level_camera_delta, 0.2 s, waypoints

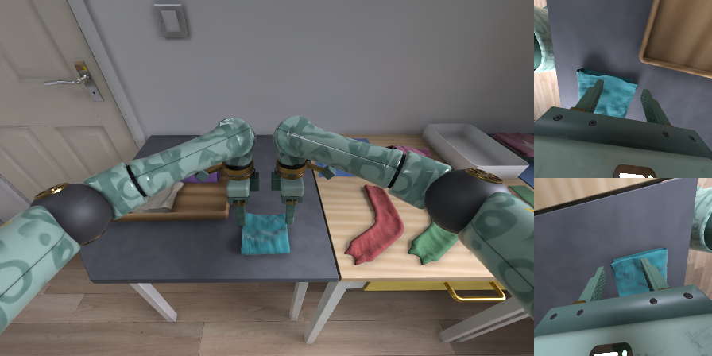R 56 440 366, 1 100 -8, 2 -8 -100, 61. L -63 444 366, 1 100 -9, 0 9 100, 66. Base. Head 0 42. Camera 501, 0 67 74, 100 0 0

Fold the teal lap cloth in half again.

R503495496508500500507 L498496496507500500509 B500500500
